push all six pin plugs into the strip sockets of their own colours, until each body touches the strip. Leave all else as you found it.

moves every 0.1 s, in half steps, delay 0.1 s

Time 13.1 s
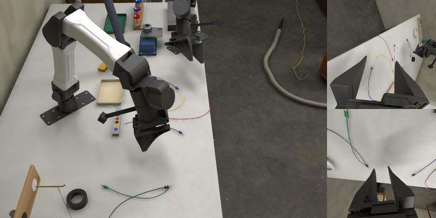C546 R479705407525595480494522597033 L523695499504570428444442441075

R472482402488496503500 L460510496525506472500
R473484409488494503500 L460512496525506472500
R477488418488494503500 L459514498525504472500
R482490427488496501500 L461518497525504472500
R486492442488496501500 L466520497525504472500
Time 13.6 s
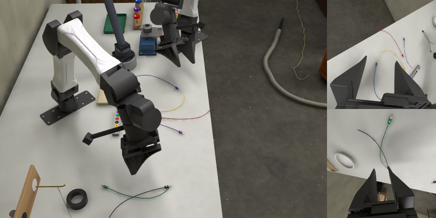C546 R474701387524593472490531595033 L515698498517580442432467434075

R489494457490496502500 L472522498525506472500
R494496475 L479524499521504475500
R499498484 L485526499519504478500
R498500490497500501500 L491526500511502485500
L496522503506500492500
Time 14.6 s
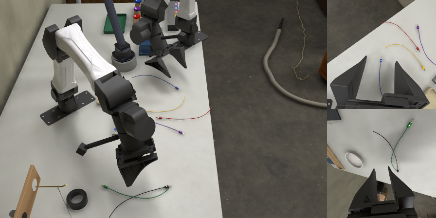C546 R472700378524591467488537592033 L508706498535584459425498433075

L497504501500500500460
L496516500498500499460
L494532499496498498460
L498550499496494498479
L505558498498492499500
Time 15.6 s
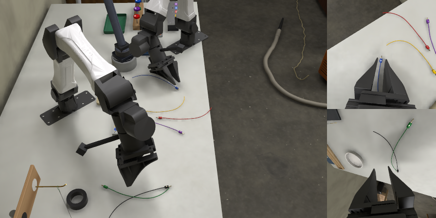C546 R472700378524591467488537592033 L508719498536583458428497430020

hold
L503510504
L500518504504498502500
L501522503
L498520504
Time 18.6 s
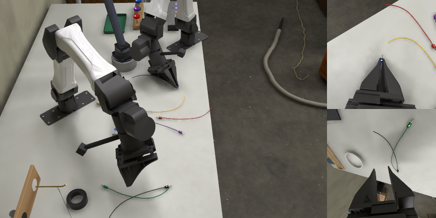C546 R472700378524591467488537592033 L507721497531587463431494428006

L474454472513484537500
L468462469515482538500
L464466463516482536500
L460468459516484536500
L454472453516484536500
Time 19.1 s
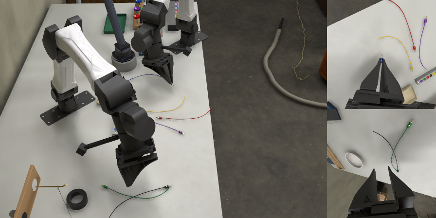C546 R472700378524591467488537592033 L501712491510596474443484419006

L447476448515484538500
L445478443515482538500
L447480439515482538500
L448482437516484536500
L448486437516484536500
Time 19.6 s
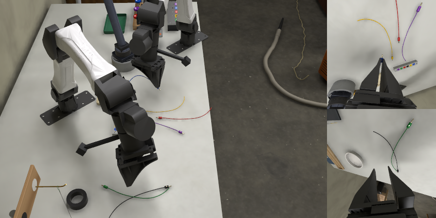C546 R472700378524591467488537592033 L487705477480597486462479410006

L449488440516484536500
L450492443515484538500
L448494442517484539500
L448498442518484537500
L448500442518484537500
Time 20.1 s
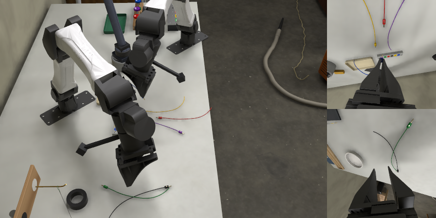C546 R472700378524591467488537592033 L474703463452588493479481404006

L451502445516484536500
L454506449515484538500
L455510450515484538500
L458520458518484537500
L461526466518486535500
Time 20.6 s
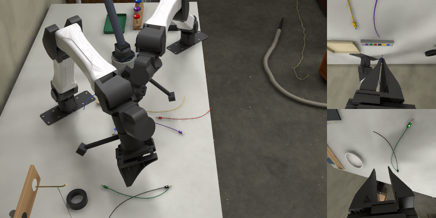C546 R472700378524591467488537592033 L463703450428570495496489401006

L467532477518488533500
L471532482513490528500
L476530491507494517500
L479526499505498509500
L489518499
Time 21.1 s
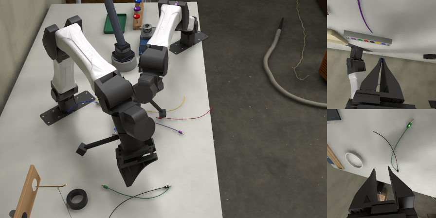C546 R472700378524591467488537592033 L455710446416554495505499400006

hold
hold
hold
hold
hold
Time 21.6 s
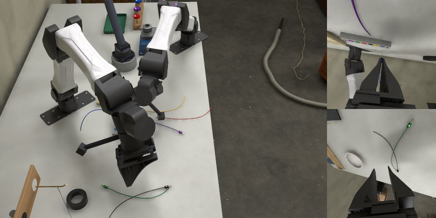C546 R472700378524591467488537592033 L454711445415553494506499400006

L494520504504502502500
L492532503505502503500
L492532503505502503500
L496522505
L493514505504502502500
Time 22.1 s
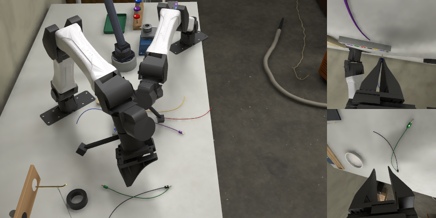C546 R472700378524591467488537592033 L454714445415552496505501400006

L497518507504502500500
L502532510509500495500
L507548514513498491500
L518562518518496486500
L522576524521496484500
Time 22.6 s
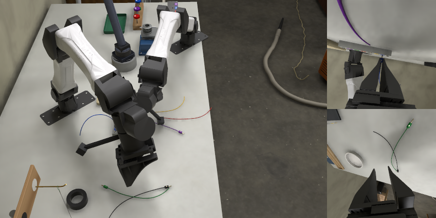C546 R472700378524591467488537592033 L454717445415553497505502400006

L525590532522494477500
L529602536525494470500
L540618541531492468500
L546634548534490465500
L550650557539490461500
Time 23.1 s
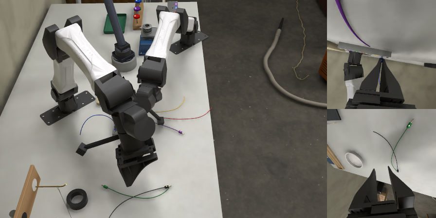C546 R472700378524591467488537592033 L454718446416555497505502400006

L558660563542490458500
L565668569546490455500
L564670570547490454500
L552654563541492460500
L547632549536492466500
L535612543529494472500
L529592532524494478500
L519566520519496484500
L507540512511498492500
L501514503503500499500
L493492497498500504500
L491496500
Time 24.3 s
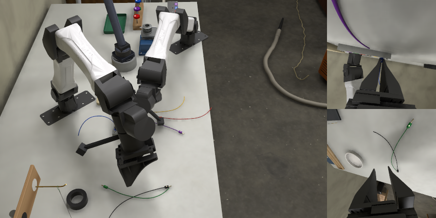C546 R472700378524591467488537592033 L454718446416554497505502400006

L497504501500500500500
L497506501
hold
hold
L500500500500500500500
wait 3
L500502500500500500510
L500502500500500500507
hold
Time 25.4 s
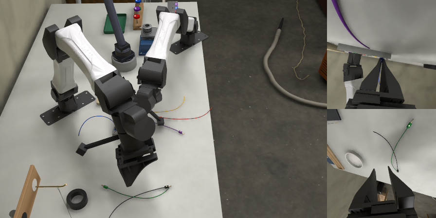C546 R472700378524591467488537592033 L454718445416554496506502400015

hold
L502498501
L509490500
L514482502499500502500
L527468500
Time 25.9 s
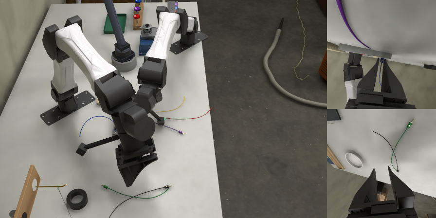C546 R472700378524591467488537592033 L455718446416554497506503400013

L535460497499496502500
L531462495504490500500
L524466496512484499500
L519468498521478499500
L520470501525472499500
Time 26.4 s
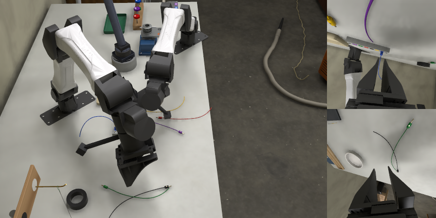C546 R472700378524591467488537592033 L461712445417555494515511402013

L519470502528470498500
L518474504529470499500
L519480507529470499500
L519482507529468499500
L518482509529468499500
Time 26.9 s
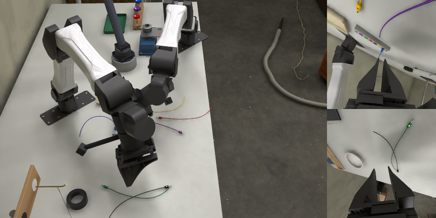C546 R472700378524591467488537592033 L465709447419558488535532412013

L515484510529468499500
L514484509529470499500
L514486509529470499500
L514486509529470499500
L514486509529468499500
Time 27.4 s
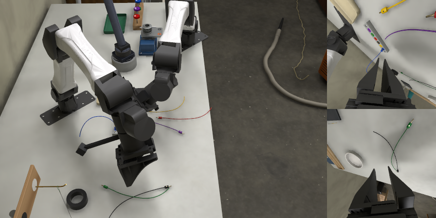C546 R472700378524591467488537592033 L468706449423562484555551434013

L512488512529468499500
L511490514529468499500
L511492514529470499500
L510494511529470499500
L510494511529470499500
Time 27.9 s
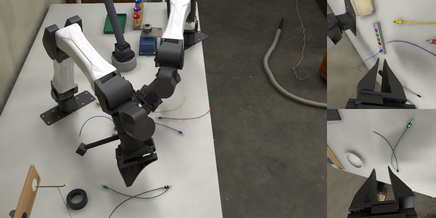C546 R472700378524591467488537592033 L470705452429568482570564467013

L509496513529468499500
L508496515530468497500
L510496516530468497500
L510496516529468499500
L510498516529468499500
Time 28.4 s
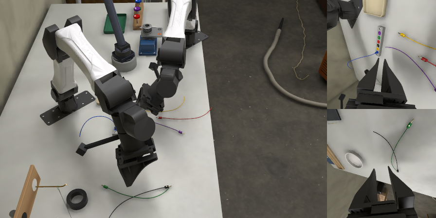C546 R472700378524591467488537592033 L472705455435574483574567502013

L507498514529470499500
L505500513529470499500
L506500516529470499500
L507502517529468499500
L507502517529468499500
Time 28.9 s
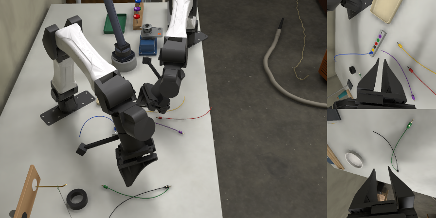C546 R472700378524591467488537592033 L473706459439578486570561536013

L507502517531468499500
L508502515529468499500
L508504515529468499500
L507504514530470497500
L505504513529470499500
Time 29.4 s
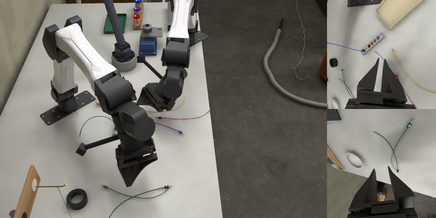C546 R472700378524591467488537592033 L474708463443582491558548566013

L507506514529468499500
L507510514532468498500
L506512512532468498500
L506510512531470499500
L505518513531470499500
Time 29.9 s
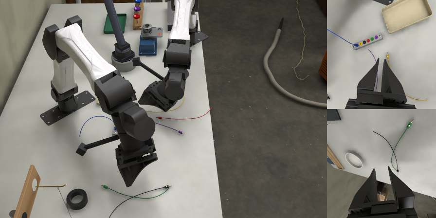C546 R472700378524591467488537592033 L475710465445583498539528588013

L503518512529472500500
L502518510526476501500
L503514508521480501500
L502512505518482500500
L500518504518484500500
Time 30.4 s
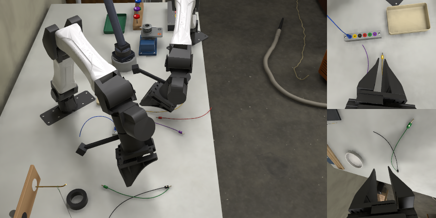C546 R472700378524591467488537592033 L475714468445583504522509597013

L501520503518482500500
L500520500518484500500
L502518501513488500500
L502514501
L500510500
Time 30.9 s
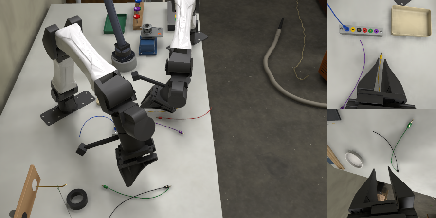C546 R472700378524591467488537592033 L475717468445583507512499599013

hold
hold
hold
L495514502504498506507
L489524504504498511500
L491528505
